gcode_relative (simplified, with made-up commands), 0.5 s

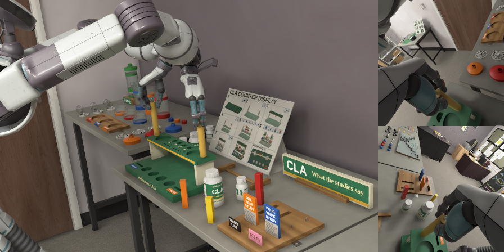R 703 -92 270, 0 0 -100, -30 -95 0, 14, tips 22 41 153, 34 77 154, 9 74 154. L 607 263 269, 0 -1 -100, 93 -37 1, 13, tips 22 -41 153, 34 -74 154, 8 -75 154. Base. Camera 269 -1640 744, 24 93 -29, 96 -28 -10

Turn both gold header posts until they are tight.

T1 G91 G1 X0.0 Y0.0 Z0.0 A0.0 B0.0 C0.0 S0.0
T2 G91 G1 X0.1 Y0.0 Z0.0 A-0.4 B-0.1 C-10.2 S0.0
T2 M100 (thumb) -1.5 0.6 0.0
